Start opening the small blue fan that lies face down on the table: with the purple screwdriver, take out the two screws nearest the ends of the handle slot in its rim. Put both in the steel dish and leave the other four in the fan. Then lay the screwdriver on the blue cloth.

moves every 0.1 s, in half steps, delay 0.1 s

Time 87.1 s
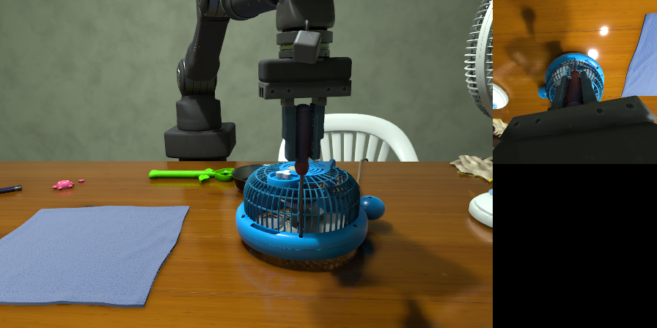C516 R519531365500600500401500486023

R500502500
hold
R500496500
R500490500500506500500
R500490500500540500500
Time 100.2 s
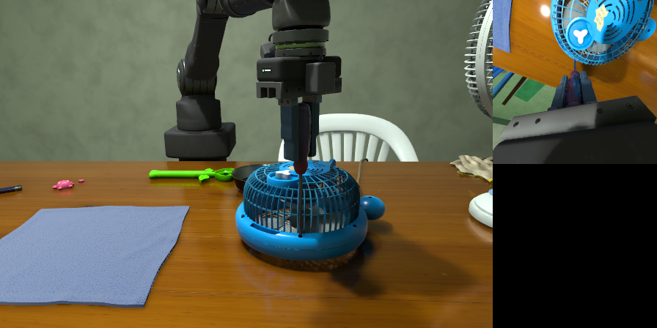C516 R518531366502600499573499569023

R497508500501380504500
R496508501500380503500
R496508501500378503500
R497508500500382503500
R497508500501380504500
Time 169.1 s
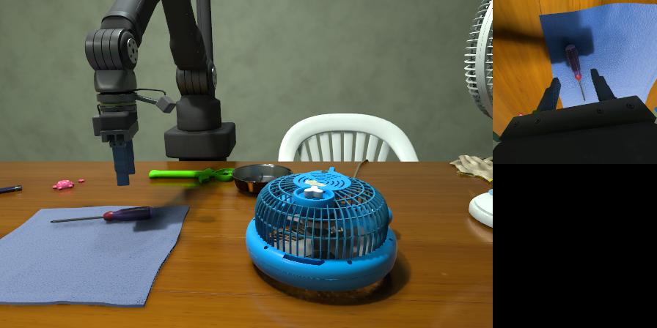C516 R442549409499600500516500401060

R500458500
hold
hold
hold
R500500500
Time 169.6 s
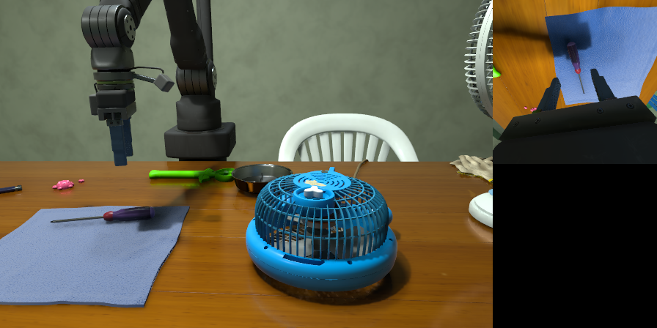C516 R442542410499600500516500401060

hold
hold
hold
hold
hold
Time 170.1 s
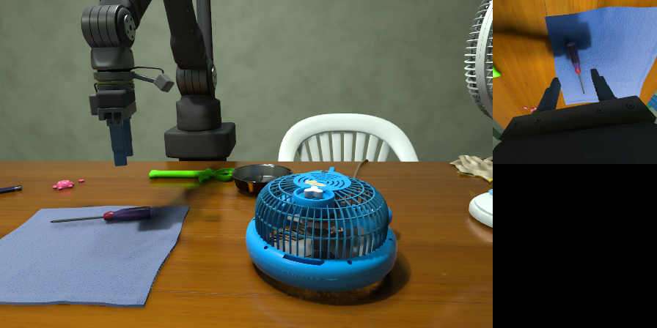C516 R442542409499600500516500401060

done
